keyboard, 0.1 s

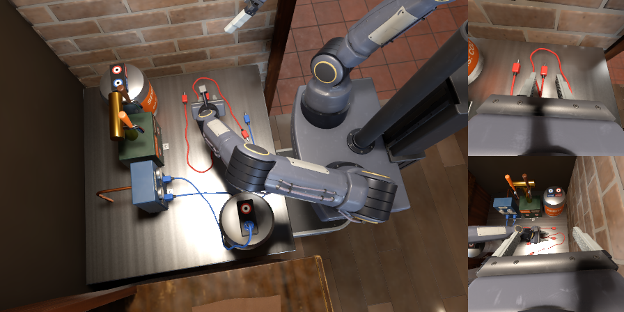R -25 637 583, -66 74 -15, -22 0 98, 110. L -103 1051 552, -10 67 73, 99 0 14, 40. Base. Camera 1142, -1 95 30, 100 1 0

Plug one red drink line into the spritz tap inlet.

L> a1 f9 w7 e1
